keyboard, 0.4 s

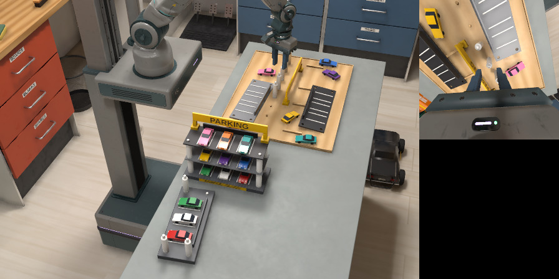R 223 1095 1614, 0 100 0, -73 0 68, 34. Base. Camera 2041, -3 67 74, 100 4 0

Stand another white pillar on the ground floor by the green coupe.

> d1 f13 w2
